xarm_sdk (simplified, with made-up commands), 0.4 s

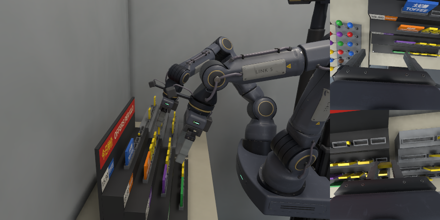R 524 -49 197, 34 -1 -94, -1 -100 1, 35. L 424 333 274, 34 0 -94, 0 -100 0, 107. Base. Camera 421 1008 620, 7 -94 -33, -100 -8 2
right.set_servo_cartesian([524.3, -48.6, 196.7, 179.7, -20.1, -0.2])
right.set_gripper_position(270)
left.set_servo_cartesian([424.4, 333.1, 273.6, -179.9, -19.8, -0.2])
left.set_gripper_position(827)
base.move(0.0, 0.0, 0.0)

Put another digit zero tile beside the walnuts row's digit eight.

right.set_servo_cartesian([534.4, -34.1, 181.4, 179.9, -20.3, -0.2])
right.set_gripper_position(209)
left.set_servo_cartesian([424.3, 333.0, 273.6, -179.9, -19.8, -0.3])
base.move(-0.1, -0.1, 0.0)
